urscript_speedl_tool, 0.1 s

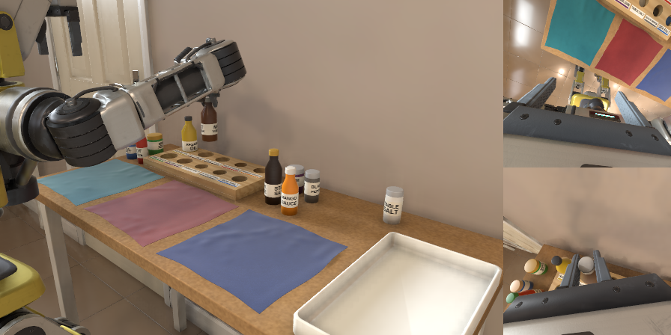R -131 224 1252, 17 65 74, 98 0 -22, 24. L -446 51 977, 0 100 0, 87 0 -49, 110. Base. Camera 426, 0 33 94, 100 0 0

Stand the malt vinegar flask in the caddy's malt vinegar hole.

speedl(in_tool([-0.038, -0.062, 0.070, 0.11, -0.01, -0.08]), a=5) # right
rq_move(254) # right
speedl(in_tool([0.000, 0.000, 0.000, 0.00, 0.00, 0.00]), a=5) # left
rq_move(0) # left
set_base([0.000, 0.000, 0.00])
